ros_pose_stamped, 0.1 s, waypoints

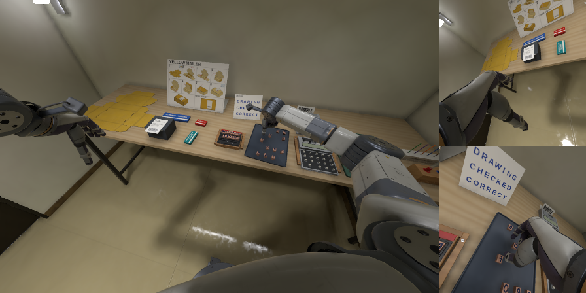R 653 -417 57, 0 0 -100, 76 -65 0, 20, tips 15 23 124, 15 72 125, 6 44 74, -10 40 66, -22 39 59. L 518 260 257, 0 0 -100, -100 0 0, 96, tips 15 12 123, 21 -106 124, 4 -106 125, -13 -107 122, -28 -104 102. Base. Camera 127 -21 574, 66 -18 -73, -26 -96 0
right_pose: {position: {x: 0.6527, y: -0.4169, z: 0.0567}, orientation: {x: -0.908, y: -0.419, z: 0.001, w: 0.002}}
right_gripper: {position: 0.0201}
right_thumb: {thumb_x: 0.0150, thumb_y: 0.0227, thumb_z: 0.1240}
right_index: {index_x: 0.0152, index_y: 0.0718, index_z: 0.1253}
right_middle: {middle_x: 0.0061, middle_y: 0.0438, middle_z: 0.0741}
right_ring: {ring_x: -0.0096, ring_y: 0.0402, ring_z: 0.0663}
right_little: {little_x: -0.0216, little_y: 0.0390, little_z: 0.0592}
left_pose: {position: {x: 0.5178, y: 0.2598, z: 0.2569}, orientation: {x: 0.707, y: -0.707, z: 0.000, w: 0.000}}
left_gripper: {position: 0.0960}
left_thumb: {thumb_x: 0.0150, thumb_y: 0.0120, thumb_z: 0.1231}
left_index: {index_x: 0.0211, index_y: -0.1056, index_z: 0.1242}
left_middle: {middle_x: 0.0040, middle_y: -0.1062, middle_z: 0.1253}
left_ring: {ring_x: -0.0126, ring_y: -0.1069, ring_z: 0.1215}
left_little: {little_x: -0.0282, little_y: -0.1044, little_z: 0.1022}
base: {forward: 0.0000, left: 0.0000, turn_left: 0.000}

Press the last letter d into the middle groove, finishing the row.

right_pose: {position: {x: 0.6488, y: -0.4590, z: 0.0391}, orientation: {x: -0.916, y: -0.401, z: 0.001, w: -0.003}}
right_gripper: {position: 0.0206}
right_thumb: {thumb_x: 0.0151, thumb_y: 0.0223, thumb_z: 0.1249}
right_index: {index_x: 0.0151, index_y: 0.0712, index_z: 0.1252}
right_middle: {middle_x: 0.0067, middle_y: 0.0428, middle_z: 0.0730}
right_ring: {ring_x: -0.0096, ring_y: 0.0402, ring_z: 0.0665}
right_little: {little_x: -0.0212, little_y: 0.0391, little_z: 0.0577}
left_pose: {position: {x: 0.5176, y: 0.2599, z: 0.2568}, orientation: {x: 0.707, y: -0.707, z: 0.000, w: 0.000}}
base: {forward: -0.0003, left: 0.0002, turn_left: 0.000}
